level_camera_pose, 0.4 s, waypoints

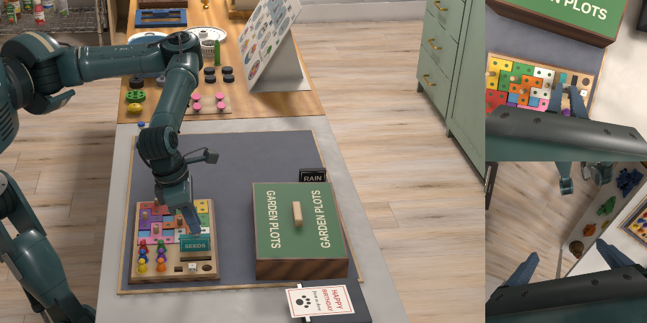R -463 710 960, 0 100 0, 64 0 77, 110. L -95 898 1209, 31 95 3, 8 1 -100, 15. Base. Camera 993, 0 53 85, 100 0 0
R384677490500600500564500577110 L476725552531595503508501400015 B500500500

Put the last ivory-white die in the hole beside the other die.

R384678490 L468733538531595503508500400010
